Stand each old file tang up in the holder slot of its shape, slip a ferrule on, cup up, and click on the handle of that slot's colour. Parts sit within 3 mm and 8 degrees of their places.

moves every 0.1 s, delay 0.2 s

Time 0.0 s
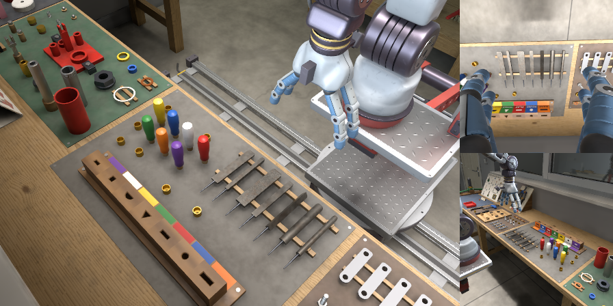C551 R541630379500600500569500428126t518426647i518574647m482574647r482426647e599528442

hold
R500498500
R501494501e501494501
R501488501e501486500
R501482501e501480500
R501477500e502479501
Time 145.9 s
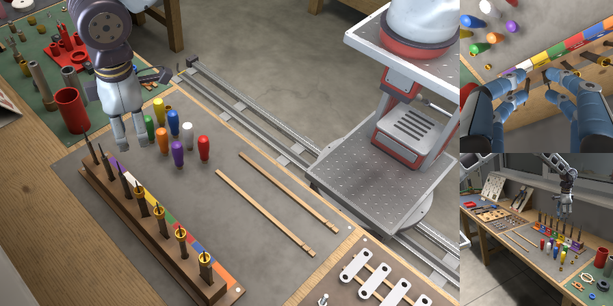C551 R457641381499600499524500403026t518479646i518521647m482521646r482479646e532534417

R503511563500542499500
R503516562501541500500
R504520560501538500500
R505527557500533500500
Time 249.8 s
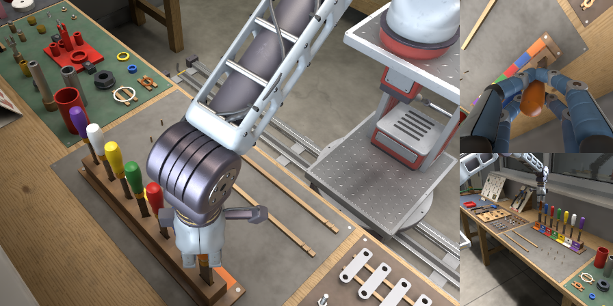C551 R493647323497599513509513401000t519495646i518504645m482504645r482494645e549547381

R500500500500478500500
R500500500497479499500
R501502500495479498500
R500502501494480496500
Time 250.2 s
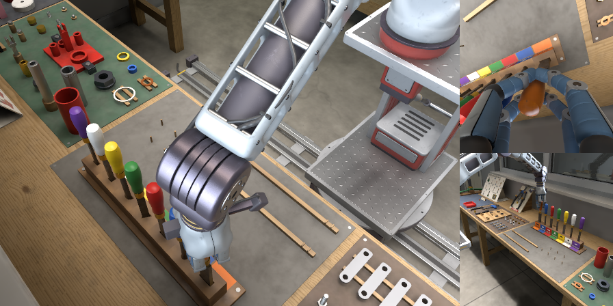C551 R493647323493599515540516410000t519495646i518504645m482504645r482494645e551547380

R500503501493482495500
R499503501493486495500
R500502500495491496500
R500501499497495498500
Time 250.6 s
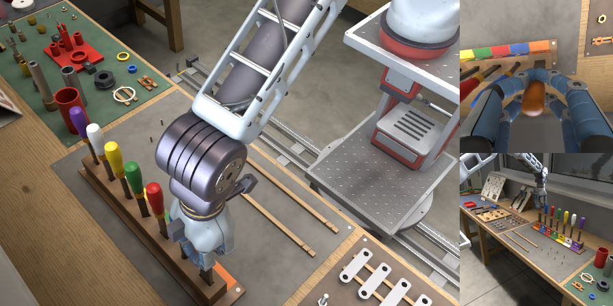C551 R493648323497600502566504425000t519495646i518504645m482504645r482494645e550543384

hold
hold
R500508501500500499500
R500517501
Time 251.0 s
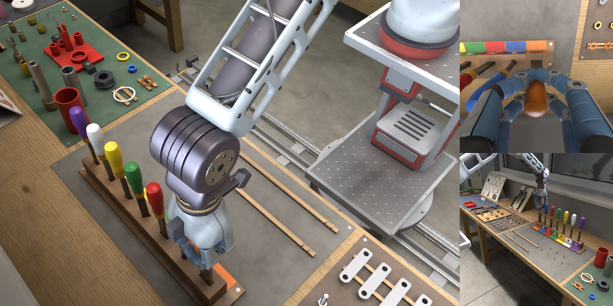C551 R493648322499600500569501428000t519495646i518504645m482504645r482494645e549543385

R500524501
R501526501
R501522501
R500516500
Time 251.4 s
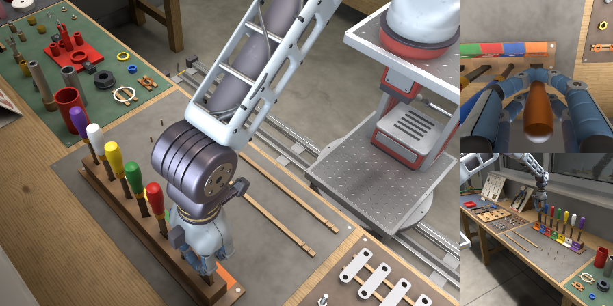C551 R493656323500600500569500428000t519495646i518504645m482504645r482494645e548546384

R500512500
R500515501
R501516501500500499500t500514492i500480488m500480488r500519489
R502517501t500507496i500490495m500490495r500510495
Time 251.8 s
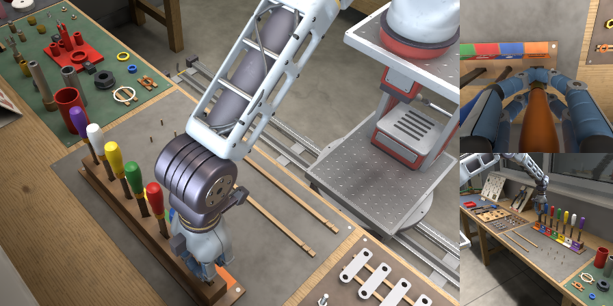C551 R493661323499600499569500428000t519495646i518504645m482504645r482494645e546549383

R502518502t500500499i500500499m500500499r500500499
R502517502r500500499
R502511503500500500500t500501499i500499499m500500499
R503504503499500501500
R502491502497500503500r500501500
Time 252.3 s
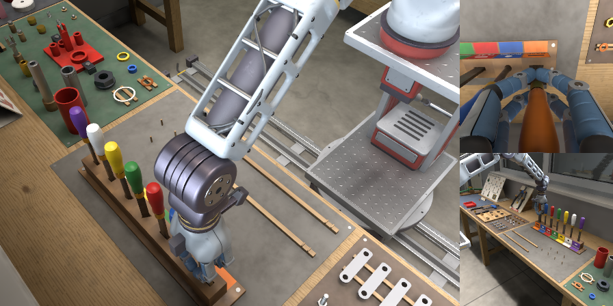C551 R492661322499600498569499428000t519493646i518506645m482505645r482492645e546550383

R501477501496500505500t500498501i500503502m500502502r500497502
R501467501495500506500t500500501i500501502m500500502r500499502
R501466500495500506500i500500501m500499501r500501501
R501473500496500504500t500502500i500498500r500503500
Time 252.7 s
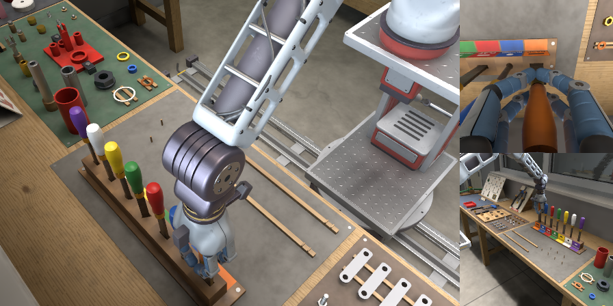C551 R493656323495600494569500428000t519492646i518507645m482506645r482491645e549543385

R500480500497500503500t500502500i500498500r500504500
R499490500t500503498i500495497m500495497r500505497
R500495501t499512494i500482491m500482491r500517491
R500499500t499519489i500472483m500471483r500528483
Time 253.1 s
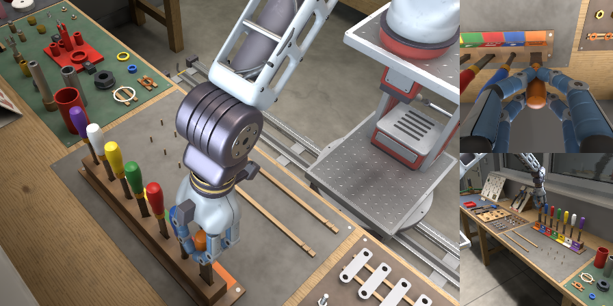C551 R493645323488599488569500428000t519493647i518508647m482507647r482491647e553533390

Rt499521487i500470480m500469480r500530481
Rt499521488i500470481
hold
R500500500r500529482
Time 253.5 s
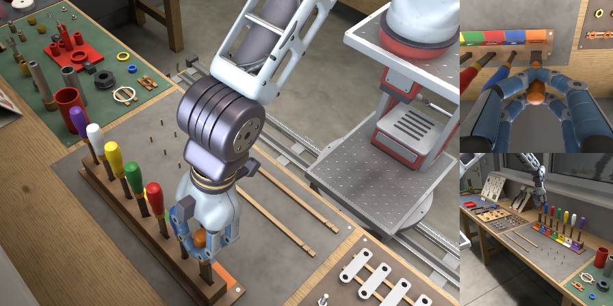C551 R493644323488598488569500428000t519495645i518505645m482504646r482494645e554532390

hold
R500502499t499518490i500474484m500474484r500526485
Rt499505496i500489493m500490493r500511493
Rt500491501i500508500m500509500r500493500
R500501500t500486501i500515501m500516501r500487501
Rt500486502r500487502
Rt499490501r500489502
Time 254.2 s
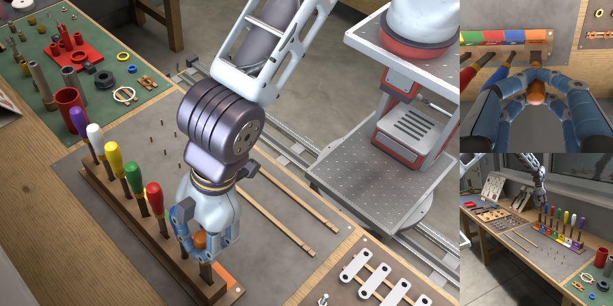C551 R493644323488598488569500428000t519493645i518506645m482506645r482493645e553532390

Rt499497500r500496500
Rt500501500r500499500
hold
hold
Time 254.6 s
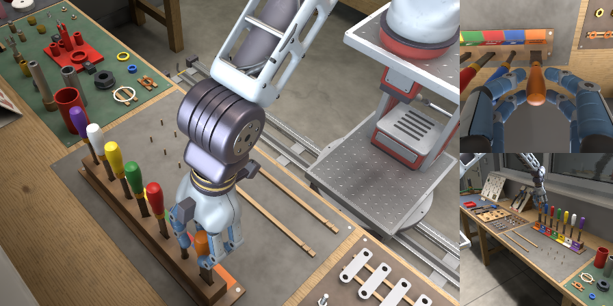C551 R493644323487598488569500428025t518478647i518520646m482520647r482479647e553532390

hold
R500495500
R500488500
R501476501
R503467503t500498500i500502500m500501500r500499500
